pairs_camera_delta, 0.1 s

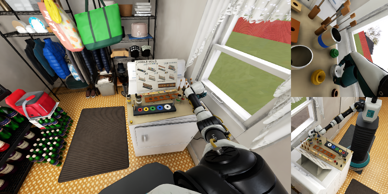R 467 26 846, 33 80 51, 48 -60 63, 23, tips 15 21 125, 15 73 126, 6 43 74, -10 41 66, -22 39 60. Base. Head -26 43. Camera 1558, 0 -73 -69

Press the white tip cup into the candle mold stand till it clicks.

position x=+0 y=-2 z=-2 grip=-16 thumb thumb_x=+1 thumb_y=+9 thumb_z=-2 index index_x=+1 index_y=-7 index_z=-1 middle middle_x=+0 middle_y=+0 middle_z=-1 ring ring_x=+0 ring_y=+0 ring_z=-2 little little_x=+0 little_y=+0 little_z=-1
